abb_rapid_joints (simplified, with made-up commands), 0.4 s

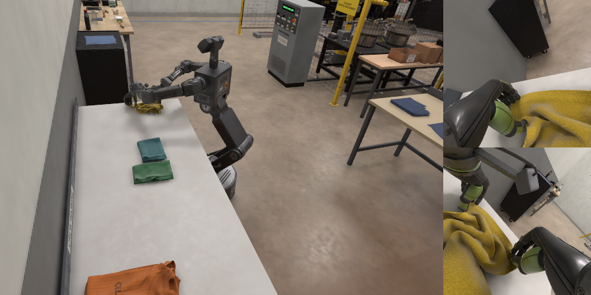R joints 82 -6 -97 89 47 -105 118, 454 91 880, 6 -3 -100, 91 -42 7, 0, tips 17 43 122, 21 58 126, 4 56 124, -13 52 122, -27 54 109. L joints 77 43 -89 81 64 -49 32, 606 220 837, -4 1 -100, -97 25 4, 46, tips 15 -16 124, 21 -76 125, 4 -76 125, -13 -78 121, -28 -80 109. Torso joints 388. Base. Camera -918 1856 2001, 33 -75 -58, -89 -45 8
T_ROB_R: MoveAbsJ [82.3,-6.2,-97.0,88.9,46.7,-104.7,118.0], v10, fine, tool0;
T_ROB_R: g_MoveTo 0.0;
T_ROB_R: Set_thumb [17.3,42.9,122.4];
T_ROB_R: Set_index [21.4,57.6,125.5];
T_ROB_R: Set_middle [4.0,55.6,124.2];
T_ROB_R: Set_ring [-12.7,51.9,121.9];
T_ROB_R: Set_little [-27.3,53.9,109.5];
T_ROB_L: MoveAbsJ [76.7,43.3,-89.4,81.3,63.7,-49.2,32.2], v10, fine, tool0;
T_ROB_L: g_MoveTo 45.6;
T_ROB_L: Set_thumb [14.9,-15.8,124.3];
T_ROB_L: Set_index [21.3,-76.4,125.1];
T_ROB_L: Set_middle [3.9,-76.4,124.6];
T_ROB_L: Set_ring [-12.8,-77.8,121.3];
T_ROB_L: Set_little [-27.8,-79.9,109.5];
Set_torso [388.0];
Set_base [0.0,0.0,0.0];

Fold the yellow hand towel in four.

T_ROB_R: MoveAbsJ [82.3,-6.2,-97.0,88.7,46.7,-104.6,117.9], v10, fine, tool0;
T_ROB_R: Set_thumb [17.3,59.0,115.3];
T_ROB_R: Set_index [20.3,44.7,120.6];
T_ROB_R: Set_middle [4.3,51.3,122.2];
T_ROB_R: Set_ring [-12.7,52.5,121.9];
T_ROB_R: Set_little [-27.1,54.5,109.4];
T_ROB_L: MoveAbsJ [76.3,43.0,-89.6,80.9,63.8,-49.2,32.0], v20, fine, tool0;
T_ROB_L: g_MoveTo 31.2;
T_ROB_L: Set_thumb [15.9,-29.7,122.6];
T_ROB_L: Set_index [20.9,-69.9,124.7];
T_ROB_L: Set_middle [3.8,-73.6,124.4];
T_ROB_L: Set_ring [-12.8,-71.8,121.3];
T_ROB_L: Set_little [-27.8,-73.9,109.5];
